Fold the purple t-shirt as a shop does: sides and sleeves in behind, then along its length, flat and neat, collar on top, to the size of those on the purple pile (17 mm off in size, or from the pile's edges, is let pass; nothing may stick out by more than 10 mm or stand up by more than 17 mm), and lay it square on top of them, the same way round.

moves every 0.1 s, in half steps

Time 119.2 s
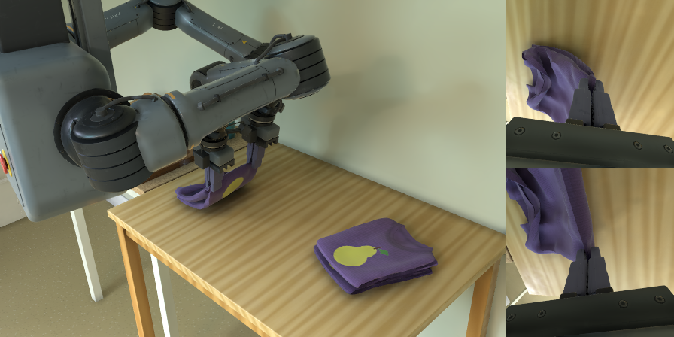C528 R465670548492598520570520431006e513575480 L490670573482598509570519431007e442569591

R490454512497500496500 L492454512497500496500e479450506
R491454510495500497500 L491456510495500497500
R493454509495500495500 L491454510495500497500
R491454510495500495500e476462516 L491454510495500495500
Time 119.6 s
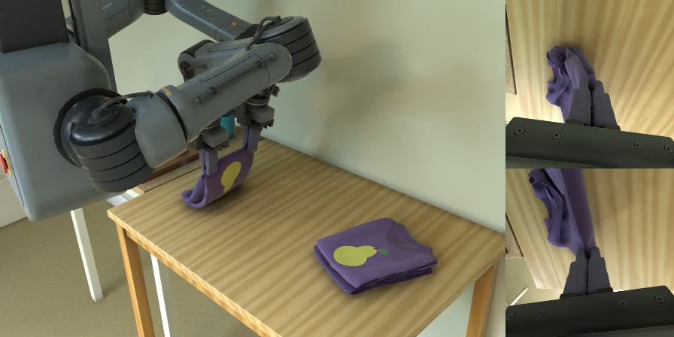C528 R463660550495598517570515431006e509568483 L488660576485599507571515431007e436560594

R491456508495500495500e478464514 L493454509495500495500
R493458507495500495500e480466512 L495456507495500497500
R497458505495500495500 L497458505495500497500
R497460505495500495500 L497462505495500495500
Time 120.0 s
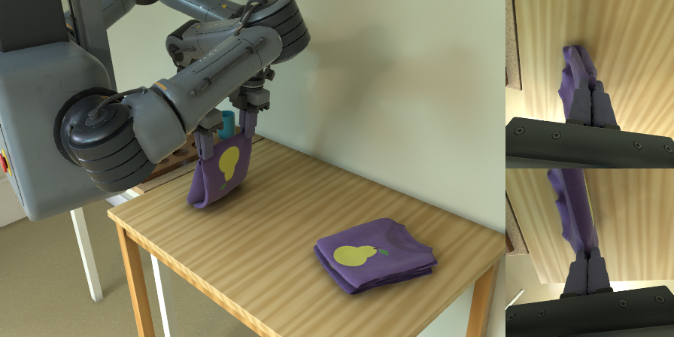C528 R462650552499599513571510430006e505560486 L487650577489599503571510430007e430555597

R497462505493500495500 L496464503495500495500
R496464503493500495500 L496464503495500495500
R498466502495500495500e474462504 L498466502495500495500
R500470502495500495500e470454501 L498468502493500495500
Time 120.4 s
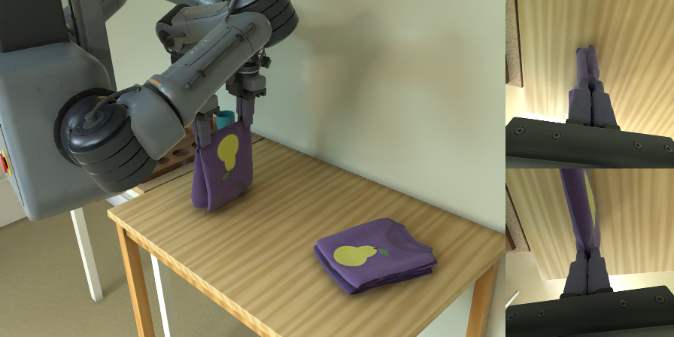C528 R461643552503600509571504430006e500554487 L486643578493600499571505430007e424551600

R500472500495500495500e474462500 L500470500495500495500
R500474500495500497500e480474501 L500474500495500497500
R502476500495500497500e482476501 L502476500495500497500e486482500
R502476500495498497500e480472501 L502478500495500497500e486478498
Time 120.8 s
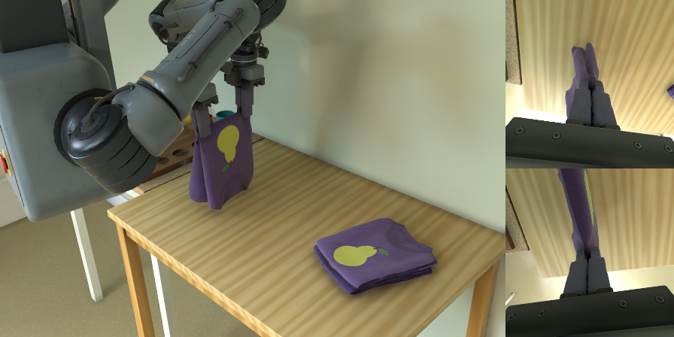C528 R461637552506600506571500430006e495547488 L486637578496600496571500430007e420548601

R500480500497498496500e478472500 L500480500497500496500e486480498
R502482500497500496500e478476500 L502482500497500496500e487484498
R504484497497502496500e482482499 L502484498495500497500e488490500
R502486500497500496500 L502486500
